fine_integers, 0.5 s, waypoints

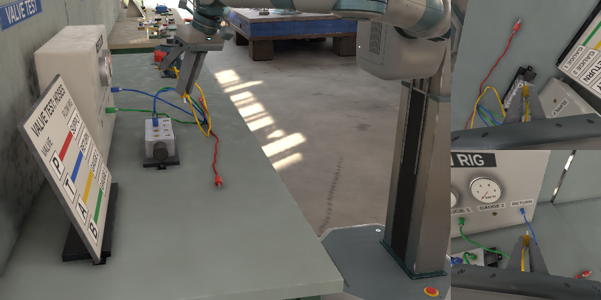R 765 -153 204, 64 -29 -71, -41 -91 1, 14. L 731 220 218, 32 -20 -93, 78 60 14, 15. Base. Camera 805 1400 526, -14 -92 -38, -99 16 -2
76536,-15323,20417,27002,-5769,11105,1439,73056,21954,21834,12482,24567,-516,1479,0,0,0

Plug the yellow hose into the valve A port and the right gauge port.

86103,-8986,15478,28744,-990,11940,0,79615,15305,16930,8955,22918,-2840,4,-1,-6,-1
